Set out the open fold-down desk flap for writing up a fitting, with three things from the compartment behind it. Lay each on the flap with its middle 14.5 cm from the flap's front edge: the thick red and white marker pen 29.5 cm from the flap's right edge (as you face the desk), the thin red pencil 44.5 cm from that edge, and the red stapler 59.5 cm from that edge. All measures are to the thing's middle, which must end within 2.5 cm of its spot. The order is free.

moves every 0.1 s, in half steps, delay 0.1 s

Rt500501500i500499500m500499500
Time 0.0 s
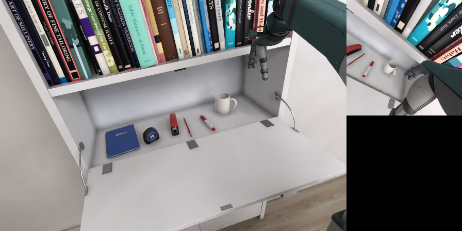C532 R564567412500600500497500600096t515488623i521606624m504606625e571545300

R496504499501496498500t500512501i500488501m500488500
R491512498502490494500t500511501i500486501
R485520496506482489500t500514501i500487500m500488500
R481526495509476486500t500512500i500490500m500488500
R473530495510472482500t500507500i500497500m500498500
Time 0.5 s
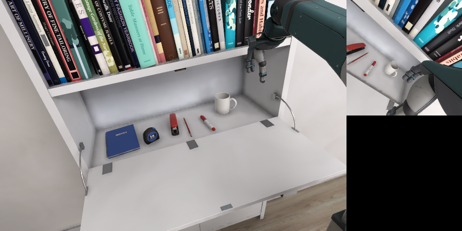C532 R562570412505600503488497599074t515502625i521590625m504593625e571544298

R467536499510468482500t501521499i500487500m500493499
R461538504510468482500t500506500i500496500m500498500
R455538507511468483500t501517498i500488499m500491499
R450540510511468483500t500492500i500504500m500499500
R444542514511468483500i500505500
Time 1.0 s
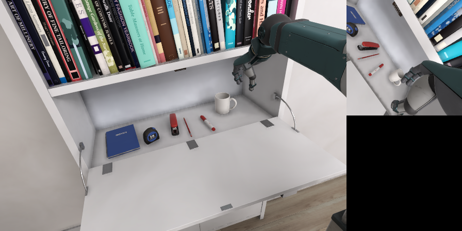C532 R553579413518597516460493591044t516520624i521577625m504583625e571544293

R439544520510468485500
R433546525510468485500
R423550530511468486500
R417552535511468486500
R411552538511468486500
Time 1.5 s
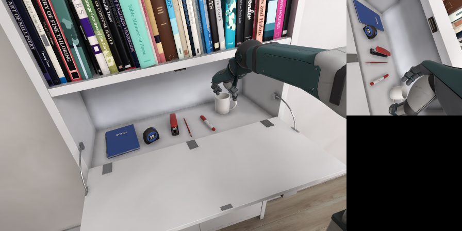C532 R536591420525591532434492575060t515510624i521584625m504585625e569544298

R409552541510470488500
R409550544512474489500
R411550545510474490500
R409550547510476490500
R411550548510478490500
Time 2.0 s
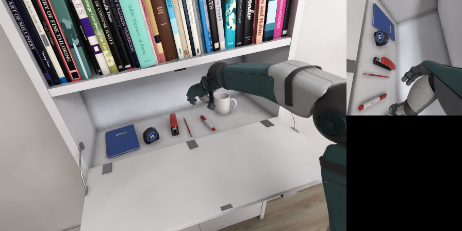C532 R514604432526585546417495555060t515509624i521584625m504585625e561548312

R414548548512480492500
R418546549511482493500
R425542550508484494500
R435538547508488494500
R442536548508490496500
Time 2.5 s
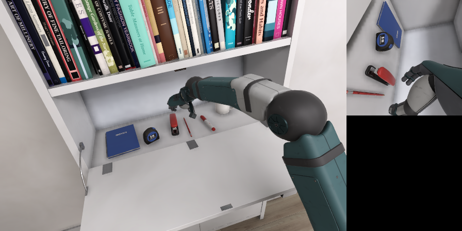C532 R493616446524579557408498540060t515509624i521584625m504585625e550558328

R446534549505492497500
R456530547
R468522541503498500500
R484512526
R492504509
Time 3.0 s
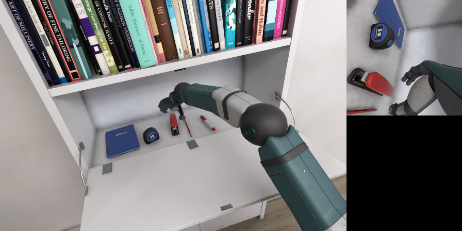C532 R482624458522576561407499536060t515509624i521584625m504585625e541571341

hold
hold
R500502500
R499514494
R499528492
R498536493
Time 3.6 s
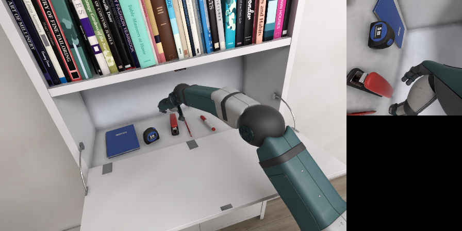C532 R482625458522576561407498535060t515509624i521584625m504585625e541572342

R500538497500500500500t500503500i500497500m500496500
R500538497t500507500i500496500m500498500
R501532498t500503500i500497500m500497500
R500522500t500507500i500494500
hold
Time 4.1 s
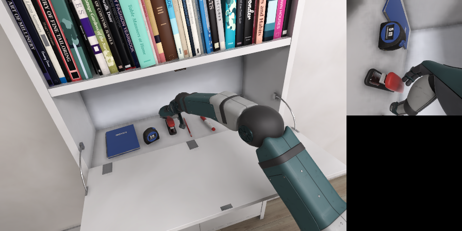C532 R481633457521576562406497535054t516514624i520584625m504583625e540572342

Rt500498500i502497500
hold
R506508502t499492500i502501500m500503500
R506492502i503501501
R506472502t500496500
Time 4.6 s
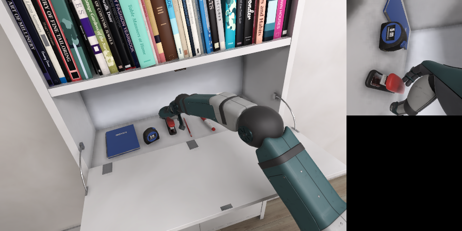C532 R481634457521576562406497535055t515513624i519584625m504582625e540573342

R506460502
R504458501
R502474501i500499500
R500490500i499500500
hold
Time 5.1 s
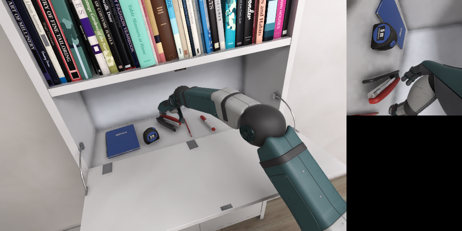C532 R481626457522576561406498535060t515509624i522585626m504584625e541571341

hold
hold
hold
hold
hold
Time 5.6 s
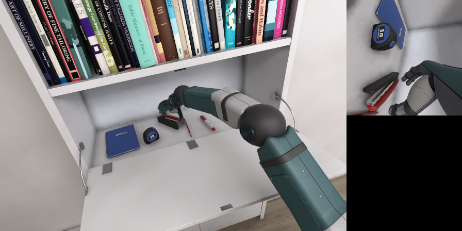C532 R481626457522576561406498535060t515509624i521585626m504584625e541571341

R499500502498504506500t500495500i500505500m500505501
R499500504494510511500t500493500i500507500m500508501
R499500507490516518500m500507500
R499500507489520522500t500496500
R498500509487522525500
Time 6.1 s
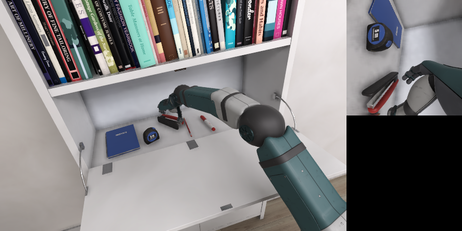C532 R481626458520580557409493542073t515503624i521591626m504591626e541572342

R498500509485524527500
R500500510485524527500
R501500508485524527500
R500500510485524527500
R500502510485524527500
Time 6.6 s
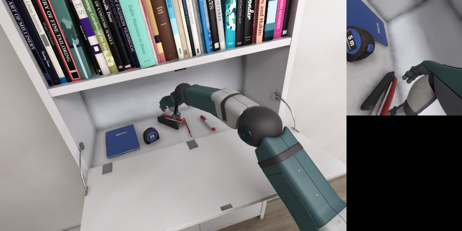C532 R480626460510590542424480562076t515501624i521592626m504592625e541575344

R501500508487524525500
R501500508487524525500
R501502508487524525500
R500502510487524528500
R501500508487524528500
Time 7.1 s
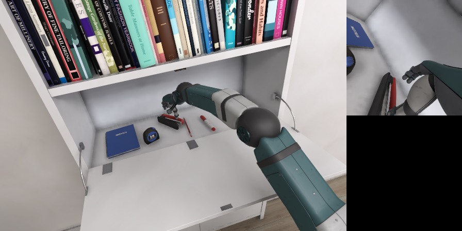C532 R480627462496596529446473579076t515501624i521592626m504592625e541577347

R501500508488524527500
R501502508487524525500
R501504508485524527500
R501504508487524528500
R501502508488524527500
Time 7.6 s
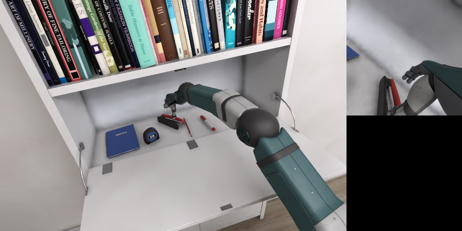C532 R479628463477595520472474592076t515501624i521592626m504592625e541578348

R502504507488524527500
R502504507487524528500
R502504507487524528500
R499506507487524525500
R499508507487522525500
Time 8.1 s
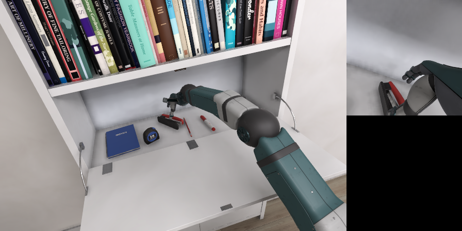C532 R479628465458589517499481598076t515501624i521592626m504592625e542579349

R501506506488524527500
R502506507488522527500
R501508506489520522500
R499514504492514516500
R500514503495510512500
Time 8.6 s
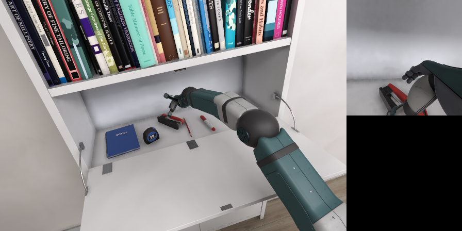C532 R478630467442579517522495597076t515501624i521592626m504592625e542580350

R502508501
R503504500499502502500
hold
R500500500
hold
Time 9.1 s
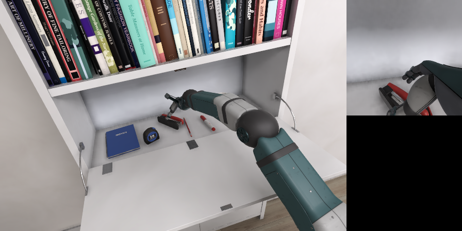C532 R478632468438576518527499596076t515501624i521592626m504592625e542580350

R497512503
R496526505
R496536505
R499534502t500504500i500497500m500496500
R500530500t500509500i500496500m500497500
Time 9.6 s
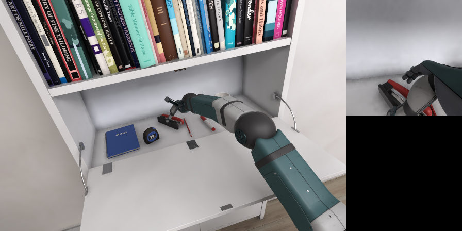C532 R477637468438576518526499596075t515501624i521591626m504592625e541583351

R500528500t500503500i500498500m500497500
R500516500t500510500i500494500m500496500
Rt500498500i500500499m500499500
Ri500501500
Rt500495500i500503500
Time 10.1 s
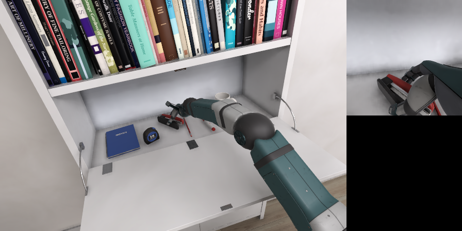C532 R477642468438576518526498596064t515508625i521587625m504588625e541584352

Rt500504500i500495500m500495500
Rt500504500i500496500
Ri500496500m500495500
Rt500504500i500501500m500495500
Rm500495500
Rt500499500i499500500m500499500
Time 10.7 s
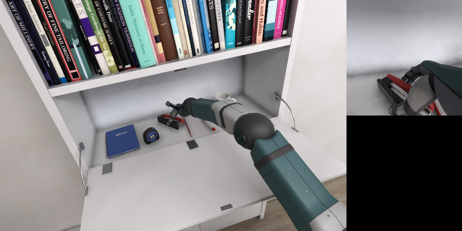C532 R477642468438576518526498596059t515510625i521586625m504582626e541584352

Rt500506500i500495500m500498500
Rt500513499i500490500m500496499
Rt501519498i500488499m500494499
R498498499m500493498
R498492499t501518498i499486499m500491499
R498482499
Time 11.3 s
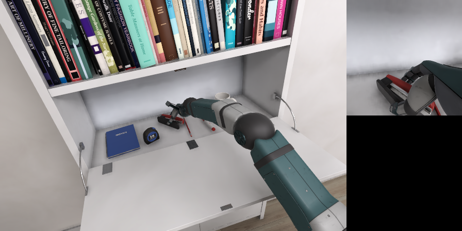C532 R477642468438576518526499596054t515513624i521583625m504581625e541584352

R500470500
R500460500m500492498
R500454500
R501460498
R501468498t503519497
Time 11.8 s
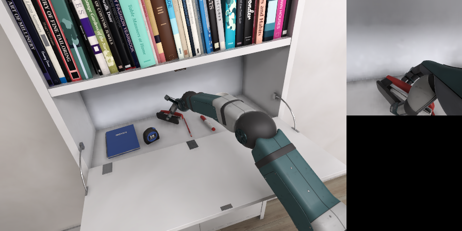C532 R477633468438576518526499596053t514512624i521582626m504580625e542582351

hold
R498494499
hold
hold
R500478497
R500456490
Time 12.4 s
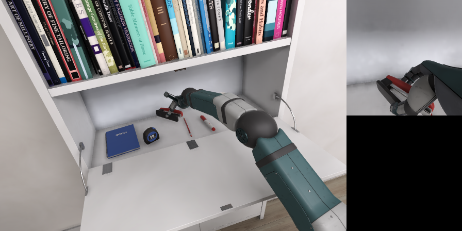C532 R477630468438576518526499596053t515513624i521582626m504580625e542581351

R502446463502498501500
R505452434500496500500
R507468410500494500500
R506486399500494500500
R506498393500494500500
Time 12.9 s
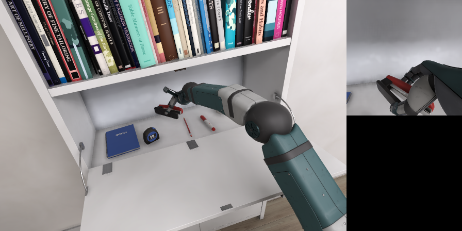C532 R478620456438576517524498597053t515513624i520582626m504580625e545568340

R504500392498492499500
R505500390498492499500
R505498390498492499500
R502498390498492499500
R502500390498490499500
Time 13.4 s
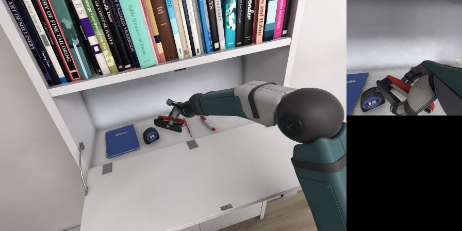C532 R480620428437576513518498598053t515513624i520582626m504580625e552553320

R502500390498490499500
R502498390500490500500
R502498390500488500500
R503500393498488499500
R502506398497488500500
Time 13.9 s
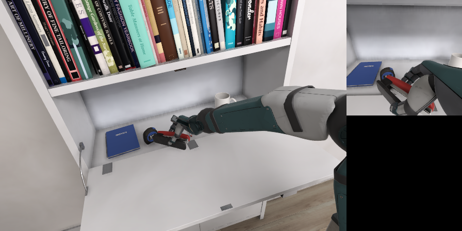C532 R482620400436576508509497600053t515513624i520582626m504580625e561545301

R501514408497488500500
R499520429498490499500
R498526449498492499500t501518498
R497532466
R498536475499496502500
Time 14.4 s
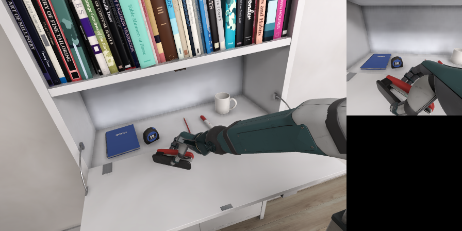C532 R483624379436576502501498600053t515513624i520582626m504580625e569544290

R500538484
R500538490500498500500
R499538494
R498534499t502514499i500491499m501495499
R500520500t501505500i500497500m500498500
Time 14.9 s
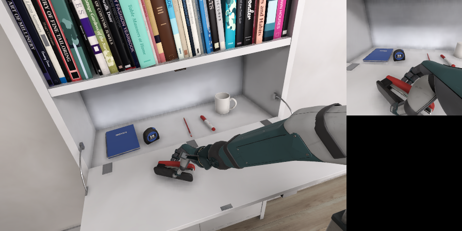C532 R483634375435576501499498600053t514513624i520582626m504580625e566544292

R500504500t500499500i500501500m500501500
Rt500498500i500503500m500503500
Rt500496500i500505500m500504500
Rt500488500i500513500m500513500
Rt501489500i500509500m500511500
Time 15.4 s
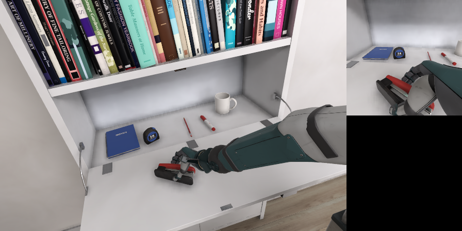C532 R483636375435576501499498600060t514509624i521586626m504583626e565544294

Rt501493500i500504500
R500494500t501492500i500505500m500508500
R500474500t500488498i500511498m500513499
R500454500501498498500
R494450501509490492500t500494499
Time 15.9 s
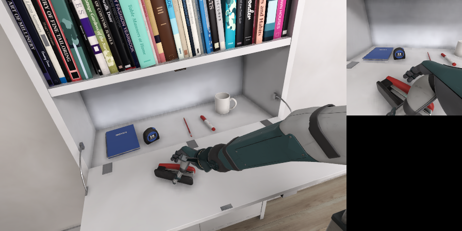C532 R483634375435576500499498600091t515493624i521600626m504600626e566544293

R489460501514484486500m500502500
R485474503518478481500
R485482503521476481500
R484490500521476481500
R484492500521476481500
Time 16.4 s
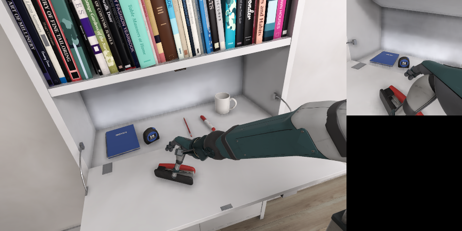C532 R481625375445584502483486598096t515487623i521605624m504607625e568544290

R484494500521476481500
R484494500522476482500
R483496502522476482500
R484496500522478482500
R484496500521478481500
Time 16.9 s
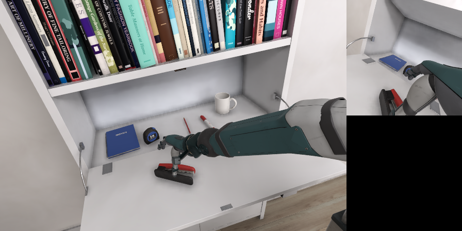C532 R477624376460591510459473587096t515487623i521605624m504607625e567544291

R486494501521478481500
R484494500524476481500
R486496499524476481500
R486496499522478482500
R484496500522478482500
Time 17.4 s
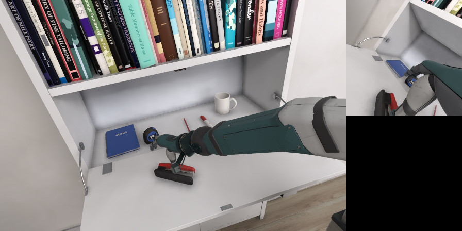C532 R474623377473594522437466569096t515487623i521605624m504607625e565544293

R484498500522478482500
R486500499522478482500
R487502497521480484500
R488506498520482485500
R492512501513488490500
